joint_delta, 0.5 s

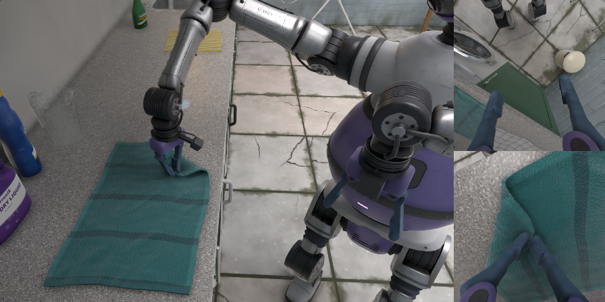R joints -39 119 13 99 -69 59 -74, 440 -485 933, 0 0 -100, 100 0 0, 2. L joints 102 11 -83 89 102 -99 80, 445 -6 1105, 0 0 -100, 0 100 0, 100. Torso joints 249. Camera 883 36 1569, -61 -46 -65, -60 80 0

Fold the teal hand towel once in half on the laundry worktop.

R715367434563455606488498 L501500500499501499499500 T499
